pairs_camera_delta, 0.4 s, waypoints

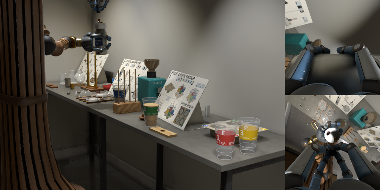R -281 -551 2627, -1 98 19, 38 18 -91, 18, tips 0 -18 179, 19 0 179, 0 20 178, -18 0 178. L -217 -345 2697, 100 -2 4, -4 -83 56, 39, tips 0 33 175, 25 2 173, -3 -26 173, -25 -2 172. Base. Camera 604, 1 -98 -19

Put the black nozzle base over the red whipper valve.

R: position x=-1 y=+10 z=+31 rotation rx=+0.0 ry=+0.1 rz=+0.0 grip=-15 thumb thumb_x=+1 thumb_y=+15 thumb_z=-8 index index_x=-24 index_y=+0 index_z=-14 middle middle_x=+0 middle_y=-24 middle_z=-14 ring ring_x=+21 ring_y=+0 ring_z=-13 | L: position x=+0 y=-1 z=+0 rotation rx=-0.1 ry=-0.1 rz=+0.7 grip=-15 thumb thumb_x=-1 thumb_y=-25 thumb_z=-14 index index_x=-17 index_y=-17 index_z=-8 middle middle_x=+20 middle_y=+18 middle_z=-9 ring ring_x=+15 ring_y=+20 ring_z=-7 | base forward=+0 left=+0 turn_left=+0.0
